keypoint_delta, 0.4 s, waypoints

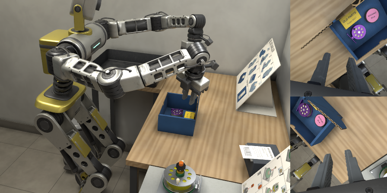R 175 543 998, -2 95 31, 67 24 -70, 24. L 231 553 1331, -3 99 -12, -91 -8 -42, 31. Base. Camera 775, 1 47 88, 100 -3 0

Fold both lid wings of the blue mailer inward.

R515482533489516452523501475 L531479514497504528506497481 B500500500
